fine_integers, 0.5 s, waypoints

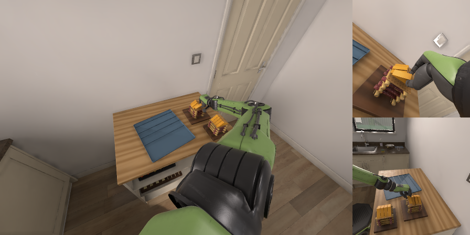R 384 -752 157, 26 -31 -91, 80 -45 39, 7, tips 15 31 124, 15 62 126, 7 45 64, -10 42 57. Base. Head -52 46. Camera 100 -64 756, 43 -55 -72, -79 -61 0
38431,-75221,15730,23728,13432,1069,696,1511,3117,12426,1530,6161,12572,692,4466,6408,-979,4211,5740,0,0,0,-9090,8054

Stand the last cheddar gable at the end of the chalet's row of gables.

38567,-75262,13944,23552,13314,1235,0,1591,3935,12228,1633,5356,12354,689,4465,6395,-975,4131,5812,-1,0,2,-9081,8055
